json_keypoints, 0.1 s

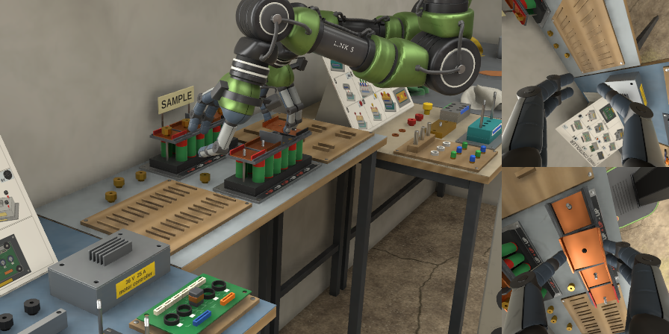R 429 71 977, -5 -13 -99, -94 34 0, 52, tips 0 -35 145, 12 32 147, -12 36 147. L 380 462 1062, 63 -11 -76, -57 60 -56, 34, tips 0 26 146, 12 -25 147, -12 -25 147. Base. Camera -234 1439 1463, 44 -82 -37, -88 -48 2
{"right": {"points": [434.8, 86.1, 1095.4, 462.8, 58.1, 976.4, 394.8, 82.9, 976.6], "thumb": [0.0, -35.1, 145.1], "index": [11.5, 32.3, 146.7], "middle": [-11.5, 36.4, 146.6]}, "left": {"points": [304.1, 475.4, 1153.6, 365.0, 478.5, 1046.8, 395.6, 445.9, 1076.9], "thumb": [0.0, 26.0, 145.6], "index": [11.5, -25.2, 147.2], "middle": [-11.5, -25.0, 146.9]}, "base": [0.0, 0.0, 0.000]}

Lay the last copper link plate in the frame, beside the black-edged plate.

{"right": {"points": [434.1, 84.7, 1095.7, 455.1, 59.3, 976.8, 401.2, 78.9, 976.9], "thumb": [0.0, -25.2, 143.3], "index": [11.5, 23.7, 144.6], "middle": [-11.5, 28.3, 145.1]}, "left": {"points": [304.1, 475.3, 1153.6, 365.0, 478.5, 1046.9, 395.5, 446.0, 1076.8], "index": [11.5, -25.3, 147.2], "middle": [-11.5, -25.1, 146.8]}, "base": [-0.1, -0.1, 0.000]}
